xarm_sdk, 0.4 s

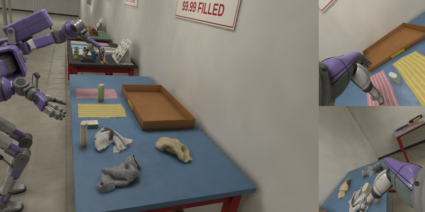R 370 -566 191, 91 -6 -41, -7 -100 0, 96, tips 15 -12 123, 21 106 124, 4 106 125, -13 107 122. L 582 18 307, 0 0 -100, -100 0 0, 96, tips 15 12 123, 21 -106 124, 4 -106 125, -13 -107 122. Base. Camera 347 -1722 694, 37 85 -37, 93 -35 12
right.set_servo_cartesian([370.2, -566.3, 190.9, 179.8, -66.0, -3.6])
right.set_gripper_position(850)
right.move_thumb(15.0, -12.1, 123.1)
right.move_index(21.1, 105.7, 124.2)
right.move_middle(4.0, 106.4, 125.3)
right.move_ring(-12.5, 106.7, 121.6)
left.set_servo_cartesian([581.7, 17.9, 307.1, 180.0, -0.1, -89.9])
left.set_gripper_position(850)
left.move_thumb(15.1, 12.0, 123.1)
left.move_index(21.1, -105.7, 124.2)
left.move_middle(4.0, -106.2, 125.3)
left.move_ring(-12.5, -106.9, 121.5)
base.move(0.0, 0.0, 0.0)

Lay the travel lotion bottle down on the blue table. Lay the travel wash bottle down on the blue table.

right.set_servo_cartesian([370.2, -566.5, 187.2, 179.8, -66.4, -4.1])
right.move_thumb(14.9, -12.0, 123.1)
right.move_index(21.1, 105.6, 124.3)
right.move_ring(-12.6, 106.7, 121.6)
left.set_servo_cartesian([580.7, 26.2, 305.7, 180.4, -4.4, -87.1])
